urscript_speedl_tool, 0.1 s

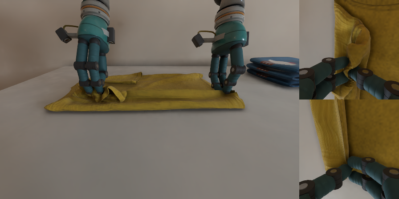R 188 118 277, 0 91 -41, 1 41 91, 0, tips 0 -5 143, 12 6 145, -12 6 145. L -122 106 253, 0 88 -47, 1 47 88, 0, tips 0 6 143, 12 -8 146, -12 -7 145. Base. Head 0 29. Camera 945, 0 48 88, 100 0 0

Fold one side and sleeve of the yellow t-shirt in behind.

speedl(in_tool([0.001, 0.004, -0.003, 0.04, 0.00, 0.00]), a=5) # right
rq_move(254) # right
set_thumb([0.000, -0.046, 0.019]) # right
set_index([0.000, 0.037, 0.012]) # right
set_middle([0.000, 0.037, 0.013]) # right
speedl(in_tool([0.000, 0.009, -0.005, 0.00, 0.00, 0.00]), a=5) # left
rq_move(254) # left
set_thumb([0.000, 0.045, 0.014]) # left
set_index([0.000, -0.040, 0.010]) # left
set_middle([0.000, -0.037, 0.012]) # left
set_base([0.000, 0.000, 0.00])
set_head([0.00, 0.00])
